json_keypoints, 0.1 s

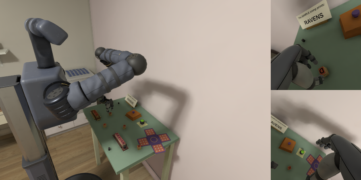R 437 56 417, 0 0 -100, 100 0 0, 96, tips 15 -12 123, 21 106 124, 4 106 125, -13 107 122, -28 104 102. L 443 249 53, 0 0 -100, -87 -50 0, 19, tips 15 -23 124, 15 -71 126, 6 -44 74, -10 -40 66, -21 -39 59. Base. Camera 42 -777 795, 49 75 -44, 84 -54 2
{"right": {"points": [437.4, 56.4, 536.8, 379.4, 56.4, 416.8, 495.4, 56.4, 416.8], "thumb": [14.9, -12.0, 123.1], "index": [21.1, 105.6, 124.2], "middle": [3.9, 106.3, 125.3], "ring": [-12.5, 106.7, 121.6], "little": [-28.2, 104.3, 102.2]}, "left": {"points": [442.9, 249.4, 173.2, 426.0, 239.2, 53.2, 459.7, 258.6, 53.2], "thumb": [15.2, -23.2, 124.2], "index": [15.2, -70.8, 125.8], "middle": [6.3, -43.5, 74.0], "ring": [-9.7, -39.9, 66.3], "little": [-21.1, -39.3, 59.5]}, "base": [0.0, 0.0, 0.000]}

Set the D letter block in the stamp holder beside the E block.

{"right": {"points": [437.6, 56.5, 536.6, 379.6, 56.5, 416.6, 495.6, 56.5, 416.6]}, "left": {"points": [442.0, 249.7, 158.1, 425.0, 239.4, 38.1, 459.0, 259.0, 38.0], "thumb": [15.3, -23.3, 124.2], "index": [15.0, -70.6, 125.8], "middle": [6.1, -43.8, 73.9], "ring": [-9.8, -39.8, 66.3], "little": [-20.8, -39.4, 59.5]}}
